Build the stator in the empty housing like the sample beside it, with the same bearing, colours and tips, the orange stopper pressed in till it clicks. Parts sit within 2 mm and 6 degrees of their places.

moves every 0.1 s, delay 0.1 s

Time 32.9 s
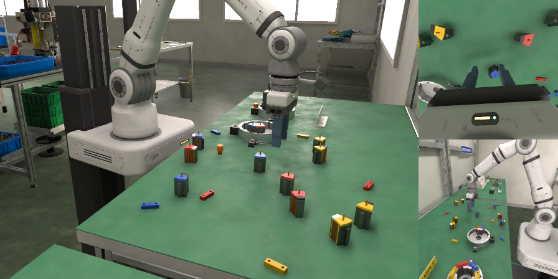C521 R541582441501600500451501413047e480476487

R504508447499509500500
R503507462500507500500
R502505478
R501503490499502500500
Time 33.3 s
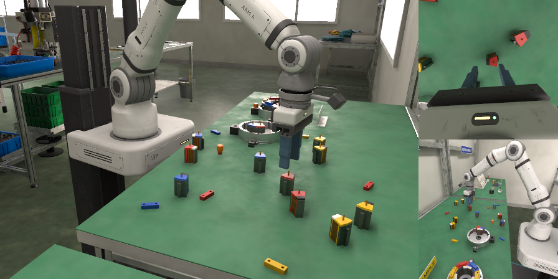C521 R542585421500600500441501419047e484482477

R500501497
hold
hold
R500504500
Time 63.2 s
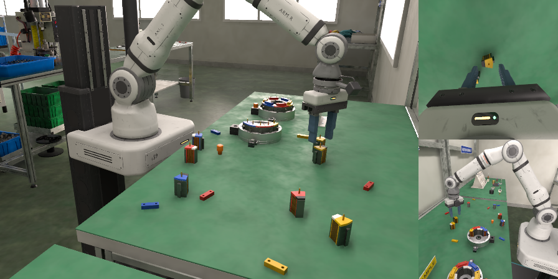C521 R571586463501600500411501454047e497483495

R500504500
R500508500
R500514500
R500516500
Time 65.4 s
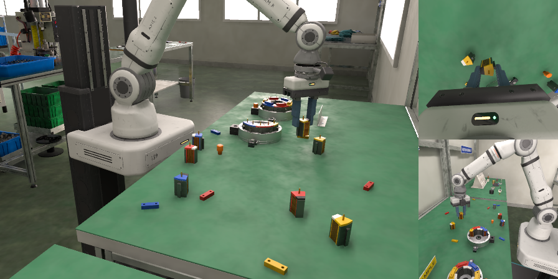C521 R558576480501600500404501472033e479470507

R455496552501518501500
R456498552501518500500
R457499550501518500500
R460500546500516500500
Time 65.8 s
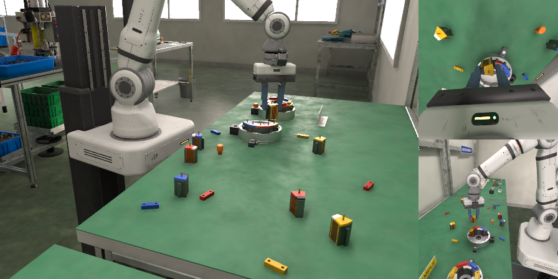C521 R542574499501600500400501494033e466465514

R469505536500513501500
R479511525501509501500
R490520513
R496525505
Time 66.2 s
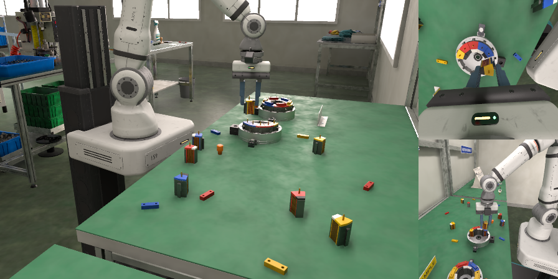C521 R529577515500600500401500514033e456462519

R499521501500500500500
R500513500
R499505500
hold
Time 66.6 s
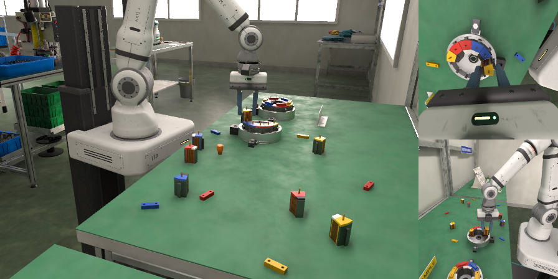C521 R529585516500600501401500514033e461463519

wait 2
R500500499
R500501498
R500503498
R500504499
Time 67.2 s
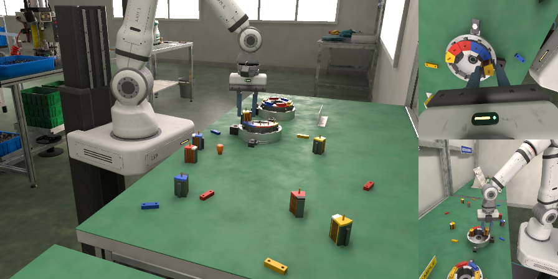C521 R528586515500600501401500514033e461463519

R500505500
R500505500
R500505500
R500505500
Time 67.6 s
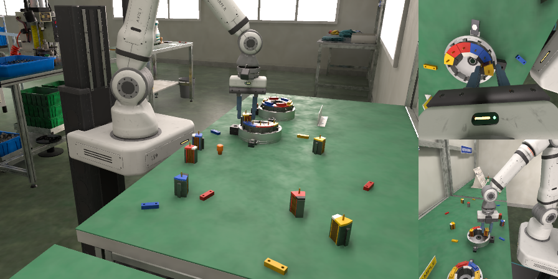C521 R529588515500600500401500514033e463464518

R500505500
R500505500
R500505500
R500505500
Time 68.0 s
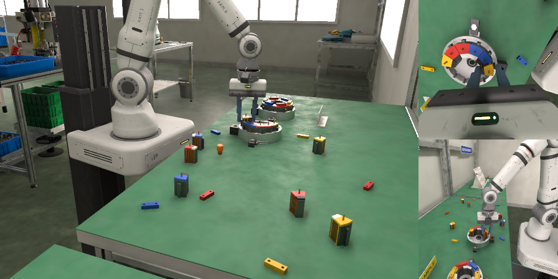C521 R529590515501600501401500514033e465464518

R500505500
R500505500
hold
hold
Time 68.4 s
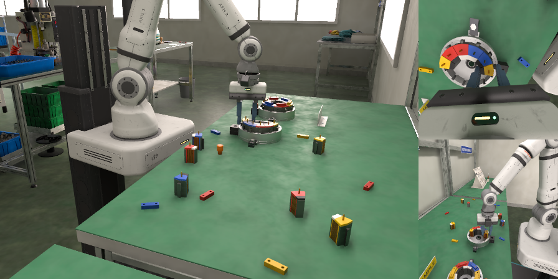C521 R529592515500600500401500514033e467465518

hold
R500500500500501500510
R500500500500501500507
hold
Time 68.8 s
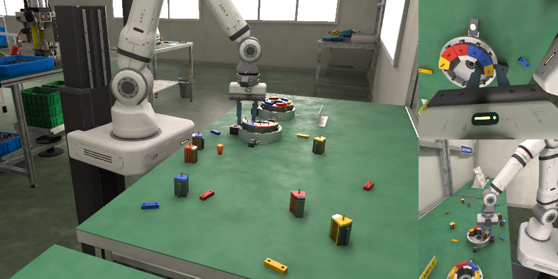C521 R529592515501600500401500515042e467465518

hold
R500497500
R500492500
R500484500
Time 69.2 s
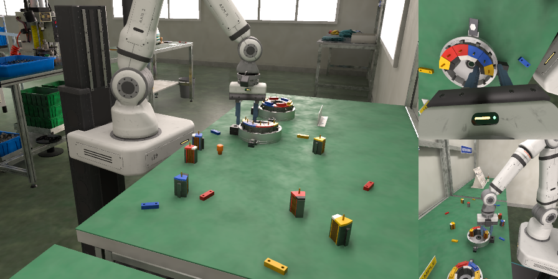C521 R529591515500600500401500515040e466464518

R500474499
R502473492500501500500
R504480481500504500500
R508491465500507500506
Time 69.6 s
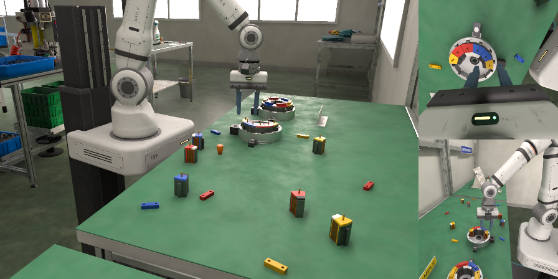C521 R529582513501600500401501516040e460463518

R511497450500510500500
R513500440499512500500
R515500435499512500500
R515501433499513500500
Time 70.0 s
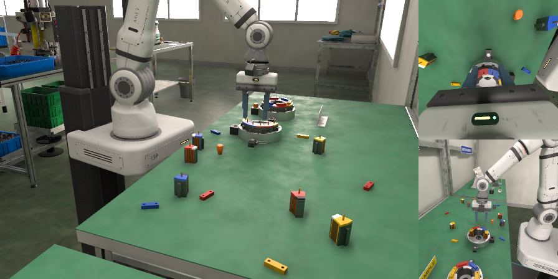C521 R534581489501600500405501532046e465465511

R515501432500513500500
R515501432500513500500
R515500433499513500500
R515501433499513500500
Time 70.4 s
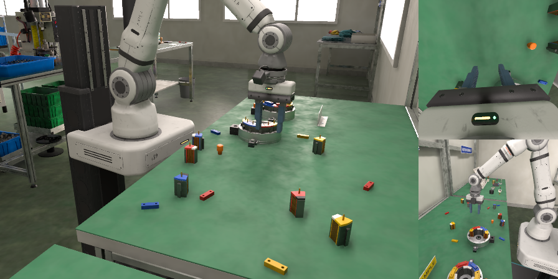C521 R539581461501600501413500549046e474469499

R515501433499513500500
R515501432499514500500
R515501432499514500500
R515501432499513500500
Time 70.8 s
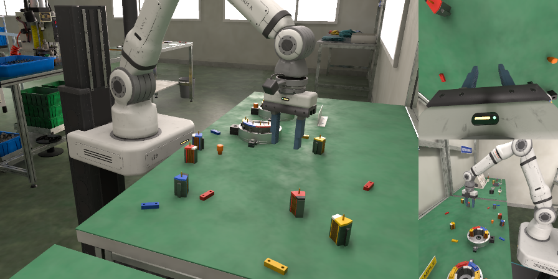C521 R544581434501600500424500564046e482477485

R515502432499513500500
R515503433499513500500
R515505433499513500500
R515507434499513500500
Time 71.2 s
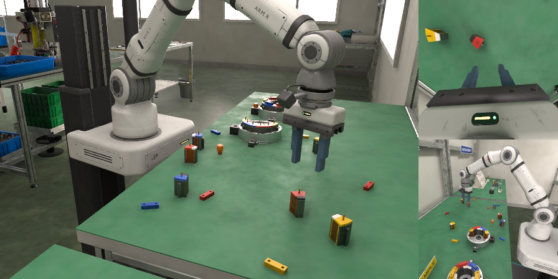C521 R550582406500600500436500577046e489491468

R515508434499513500500
R514508441499512500500
R512508451500510500500
R508506467500507499500
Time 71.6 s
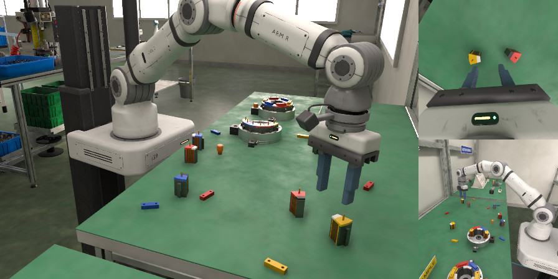C521 R554585382500600500450500587046e496513452

R504503482
R502500493
R501499499499500500500
hold
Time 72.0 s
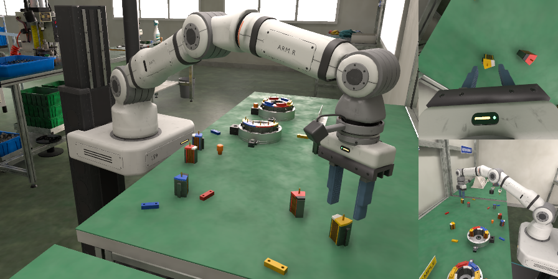C521 R555585377501600500453500588046e497520449

hold
hold
R500504500
R499509500
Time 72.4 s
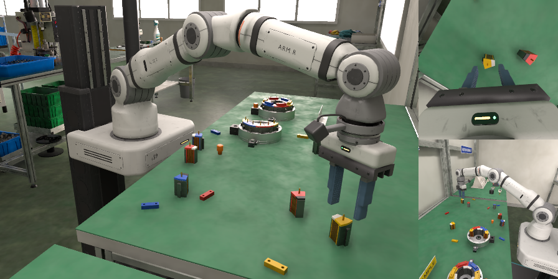C521 R556586377500600500453501588046e497520449

R499514500
R499516500
R500515500
R500512500
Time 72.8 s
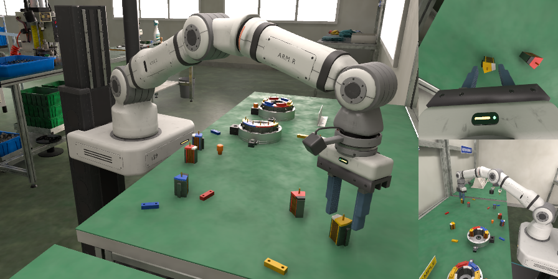C521 R555592377500600500453500588046e497521449

R500507500
R500503500500500500460
R500501500500500500460
R500500500500500500460
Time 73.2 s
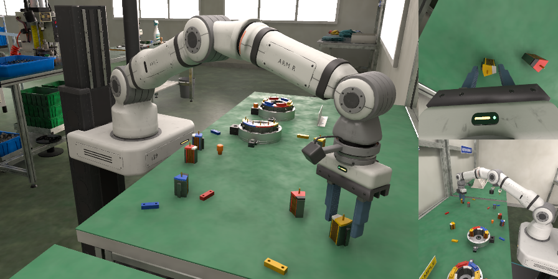C521 R555594377500600500453500588046e498522448

hold
hold
hold
hold
R499500500500500500463
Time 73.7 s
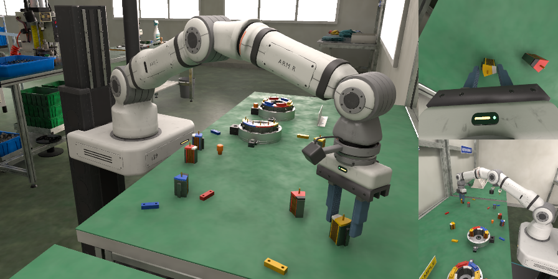C521 R555594377500600500453500588034e498522448

hold
hold
R500499501
R500495502
R499489506500499500500
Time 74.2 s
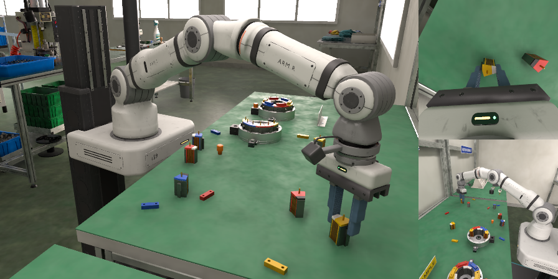C521 R555594377500600500453500588033e498521449

R499475517500496500500
R498462531500493500500
R498456548500491500500
R496460560500489500500
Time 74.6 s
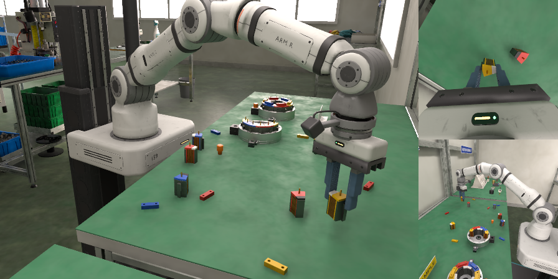C521 R555581389501600499446501584033e495505457

R496473567500487500500
R496486569501486500500
R496496569501486501500
R496498568501486501500
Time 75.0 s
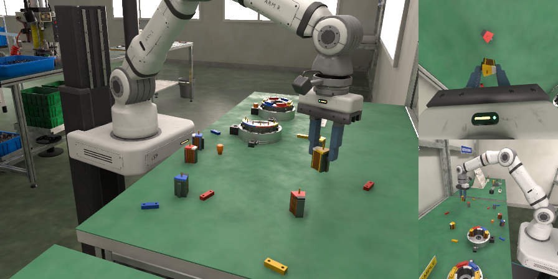C521 R554574416501600499431501572033e489486475

R496499569500486500500
R496499569500487500500
R495499568501487500500
R496499568501487500500
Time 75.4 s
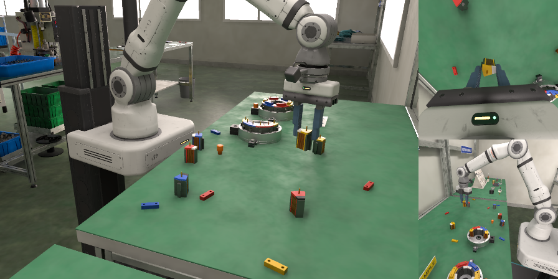C521 R553574444500600499418501558033e483476491

R496499568501486500500
R496498569500486500500
R496499568500486500500
R497499568501487500500
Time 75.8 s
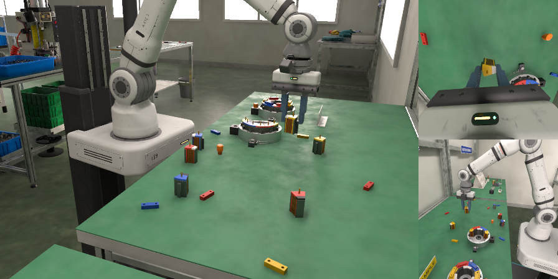C521 R552574472501600499409501541033e477470504

R497499568501487500500
R497499567501487500500
R496499563500487500500
R497500556500488500500
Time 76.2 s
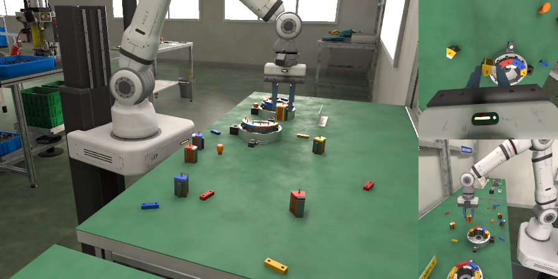C521 R551574500501600499403501523033e473467514

R498504542501492500500
R499510527501495500500
R501519512
R501525504
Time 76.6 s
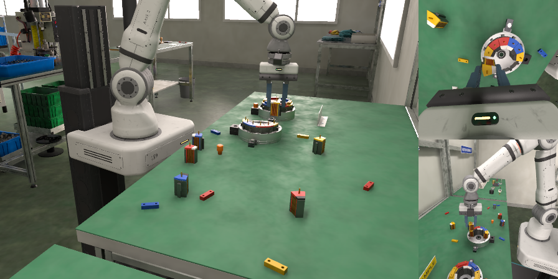C521 R551578512501600500401501514033e474467518

R500522500
R500513500500500500500
R500505500
hold
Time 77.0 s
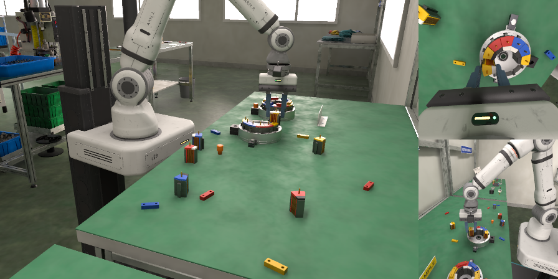C521 R551585512501600500401501514033e478469517

hold
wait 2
R500500499
R499501498
R499503498
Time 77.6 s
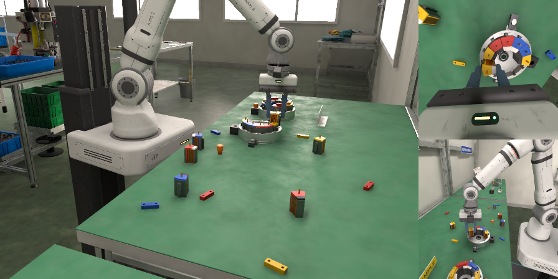C521 R551585512501600500401501514033e478469517

R500504499
R500505500
R500505500
R499504500
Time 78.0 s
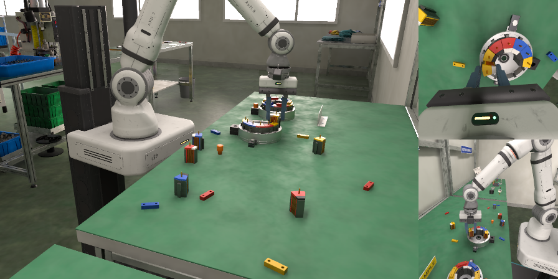C521 R551587512501600500401501514033e480469517

R500504500
R500505500
R500505500
R500505500
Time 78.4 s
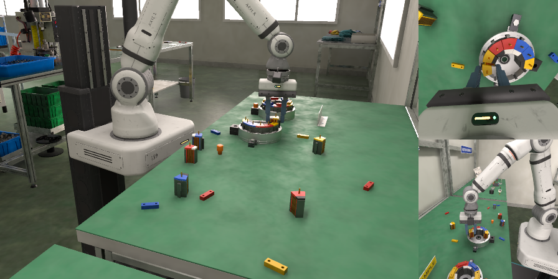C521 R551590512501600500401501514033e481470517

R500505500
R500505500
R500504500
R499502500
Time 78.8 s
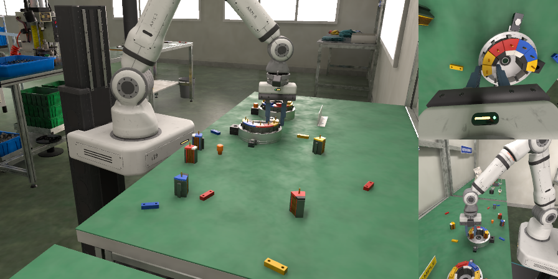C521 R551592512501600500401501514033e482471517

hold
hold
R500500500500500500510
R500500500500500500507
hold
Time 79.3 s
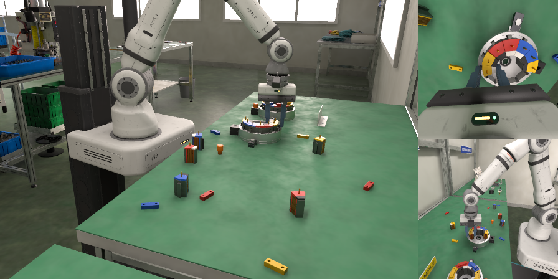C521 R551592512501600500401501514033e482471517

hold
hold
hold
R500497500
R500492500
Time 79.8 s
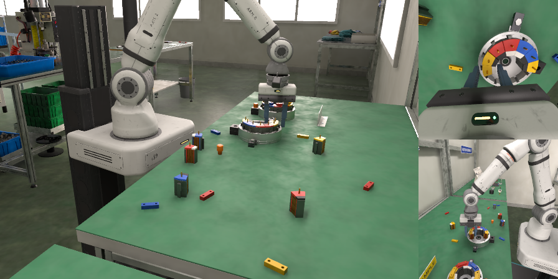C521 R551592512501600500401501514040e482471517

R500484500
R501475499500499500500
R505475494500496500500
R511484487500490500500
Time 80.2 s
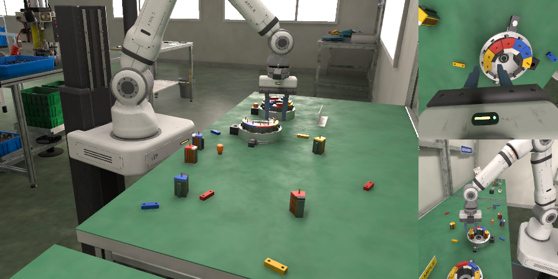C521 R551584511501600500401501512040e478469517

R521495475500482501507
R531501463500473501500
R538504454500467500500
R541507450500464500500
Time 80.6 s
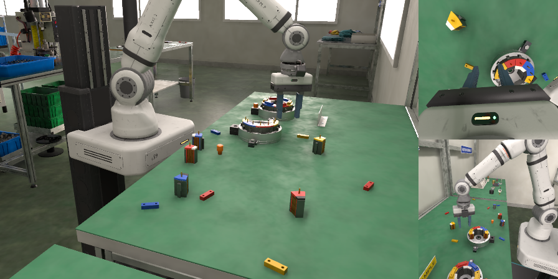C521 R562583497500600500402500478047e486473511

R538508454500466500500
R532507462500472499500
R521505474500481499500
R511502486499490500500
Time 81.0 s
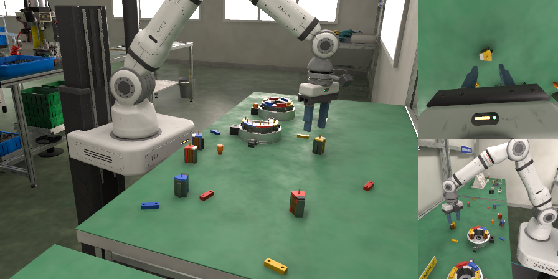C521 R575585481500600501419501442047e497481503

R505501495499496500500
hold
hold
R499504500
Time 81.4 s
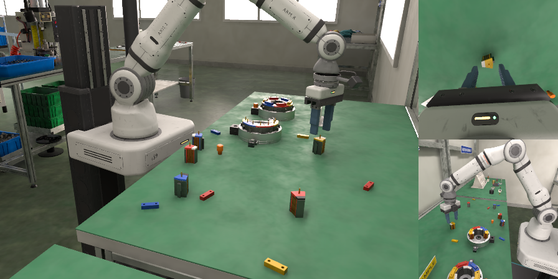C521 R576586479500600500421500439047e499482502

R500508500
R500513500
R500516500500499500500
R499516500
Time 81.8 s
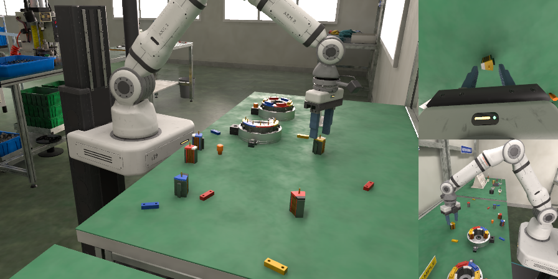C521 R576591479500600500421500439047e500484502

R500513500
R500507500
R500504500500500500460
R500501500500500500460
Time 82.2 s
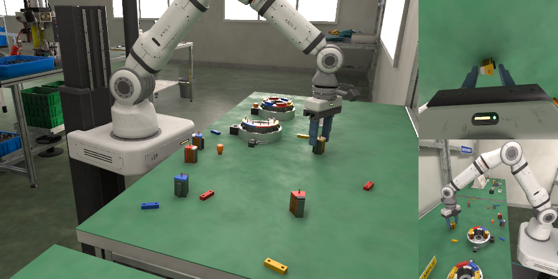C521 R576594479500600500421500438047e502485501

R500500500500500500460
R500499500500500500460
R499500500500500500464
hold
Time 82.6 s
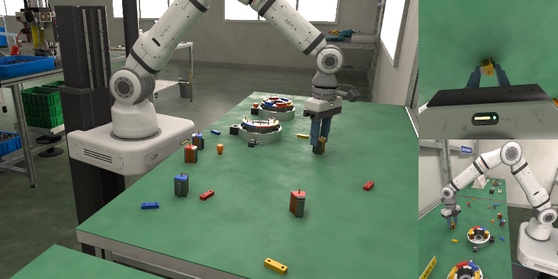C521 R576594479500600500421500438033e502485501

R499499500
R498495501500501500500
R496489504500504500500
R488475511500511500500
R478462520500519500500
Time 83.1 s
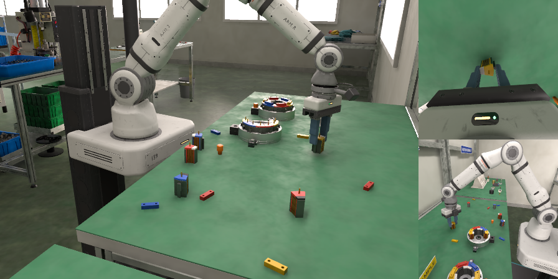C521 R575592480500600500419500442033e499482503

R465457531500529500500
R456461539500536500500
R450474544500541500500
R448487545500543500500
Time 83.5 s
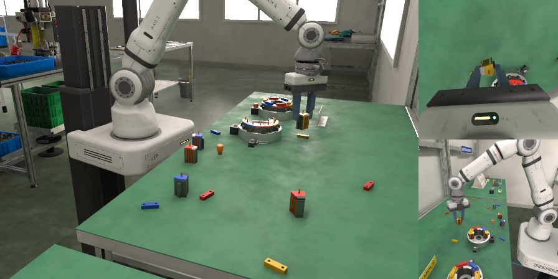C521 R561576494501600500402501481033e479470512

R448496545501543500500
R450499544501542500500
R455501540501538500500
R463504533501531501500
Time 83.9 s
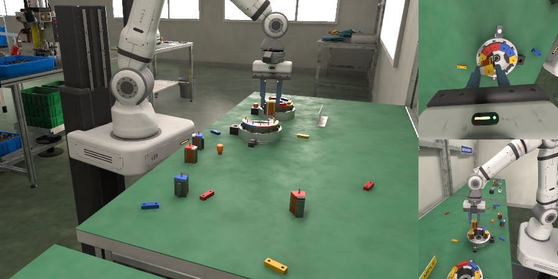C521 R540575512501600500408501539033e462463519

R476511521501520501500
R487517511500511501500
R495521505500505500500
R498520502
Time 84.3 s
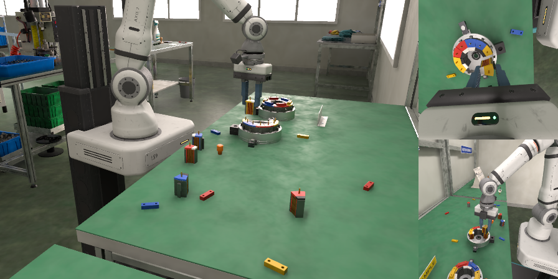C521 R532580520501600500421500561033e460463520

R500514500
R500507500
R500503500
hold
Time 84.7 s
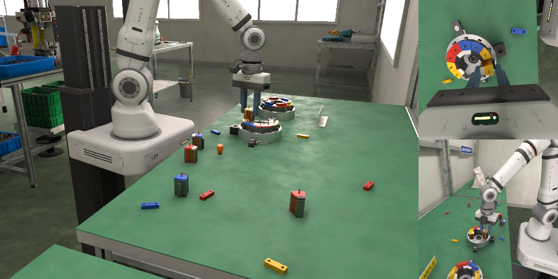C521 R532585520501600500422501562033e463464520

hold
hold
R500499499
R499500498
R498501498
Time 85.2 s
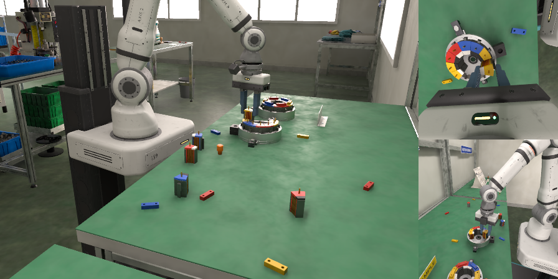C521 R532585520501600500421501562033e463464520

R499503499
R500505500
R500505500
R500505500
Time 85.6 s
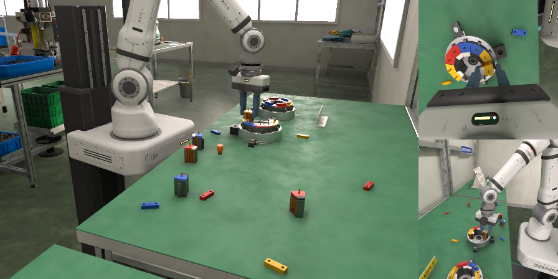C521 R531587520501600500421500562033e464464520

R500505500
R500505500
R500505500
R500505500
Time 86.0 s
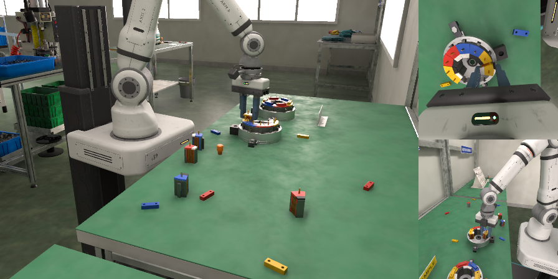C521 R531589520501600500421501562033e466465520

R500505500
R500505500
R500505500
R500503500
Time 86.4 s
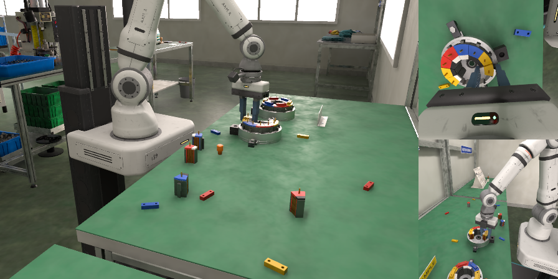C521 R531591520501600500421501562033e468465520

R500501500
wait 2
R500500500500500500510
R500500500500500500507
hold
